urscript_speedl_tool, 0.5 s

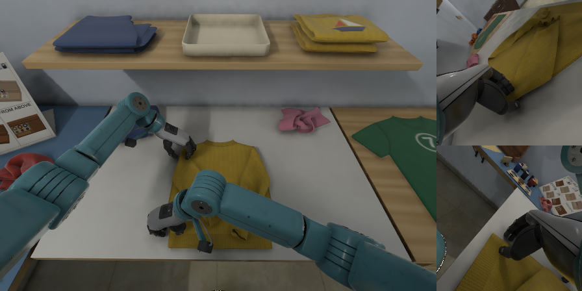R -127 549 170, 0 100 0, -100 0 3, 24, tips 15 27 124, 21 66 126, 4 66 125. L -128 546 419, 0 100 0, -100 0 0, 26, tips 15 -27 124, 21 -67 126, 4 -68 125. Base. Head 0 50. Camera 564, 0 76 65, 100 0 0

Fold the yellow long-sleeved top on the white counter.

speedl(in_tool([0.000, -0.001, -0.002, 0.00, 0.00, 0.00]), a=5) # right
rq_move(193) # right
set_thumb([0.004, 0.001, 0.001]) # right
set_index([0.000, 0.000, 0.000]) # right
set_middle([0.000, 0.000, 0.000]) # right
speedl(in_tool([0.001, 0.000, 0.008, 0.00, 0.00, 0.00]), a=5) # left
rq_move(186) # left
set_thumb([0.000, 0.000, 0.000]) # left
set_index([0.002, -0.003, 0.000]) # left
set_middle([-0.002, 0.001, 0.001]) # left
set_base([0.000, 0.000, 0.000])
set_head([0.00, 0.00])
